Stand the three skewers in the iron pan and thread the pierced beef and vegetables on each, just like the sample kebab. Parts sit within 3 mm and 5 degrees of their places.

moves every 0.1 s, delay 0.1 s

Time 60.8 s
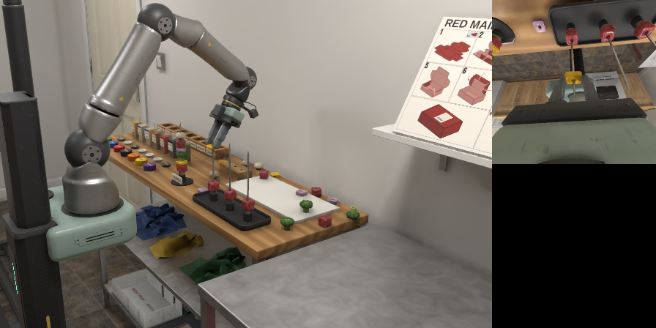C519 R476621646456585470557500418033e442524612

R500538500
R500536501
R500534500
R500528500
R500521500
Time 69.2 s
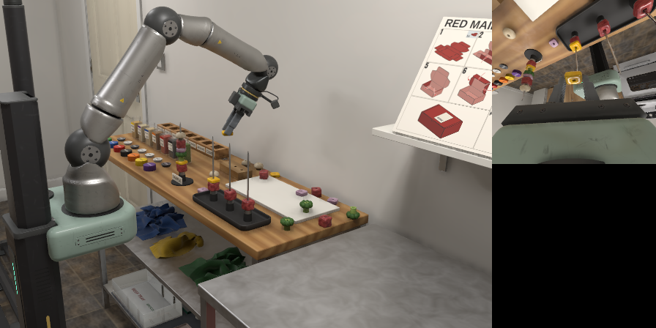C519 R487608648448585488523500403033e447526610

R506493454500476500500
R506498461499481500500
R504500474499487500500
R503501485499492500500
R501500493500496500500
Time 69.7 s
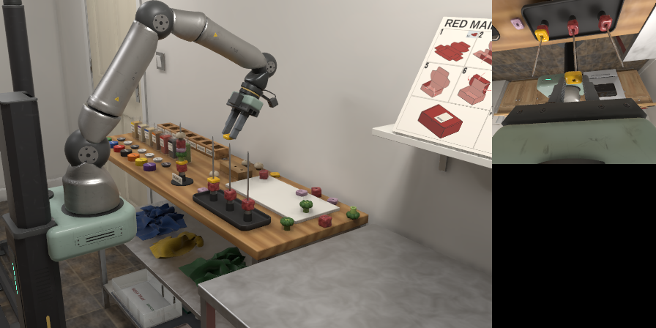C519 R489606627456585471555500416033e443522603

R500500498
hold
hold
R500505501499500500500
R499509501
R499511501
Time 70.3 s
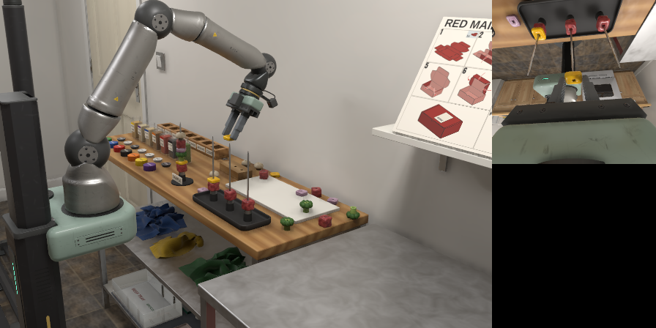C519 R489607626456585470557500418033e443522603

R500511500
R500516500
R500523500
R500530500
R500536500
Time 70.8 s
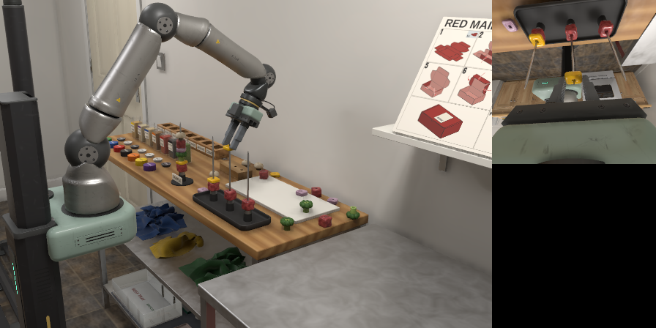C519 R489615626456585470557500418033e446524604

R500539500
R500538500
R500536500
R500534500
R500528500
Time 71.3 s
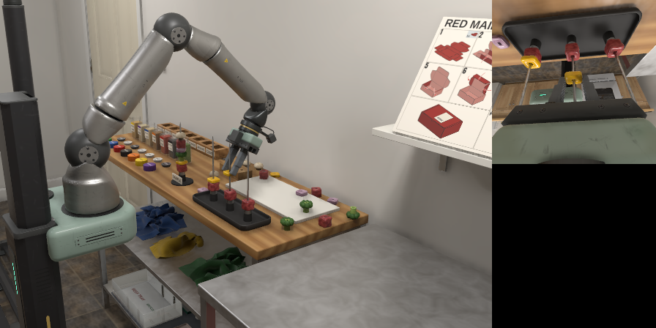C519 R489636626456584470557500418033e454530607

R500521500
R500513500
R500507500
R500502500
hold
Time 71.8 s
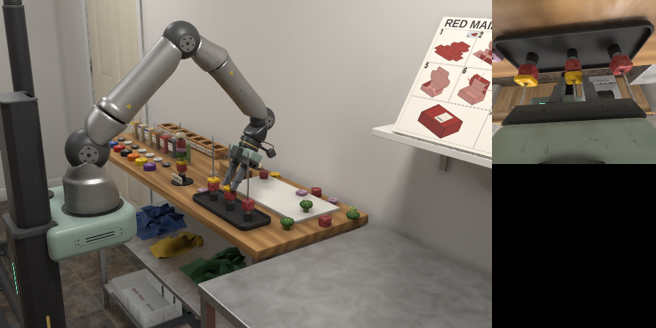C519 R489646626456585470557500418033e459535609

hold
R500500500500500500519
hold
hold
hold
R502500501500498500500
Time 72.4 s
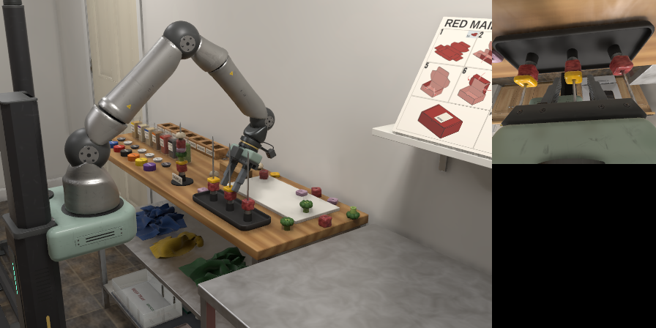C519 R489646626456585470557500418052e459535609

R506500504500494500500
R511499509500488500500
R516499515500481500500
R520499520500476500500
R521499524500473500500
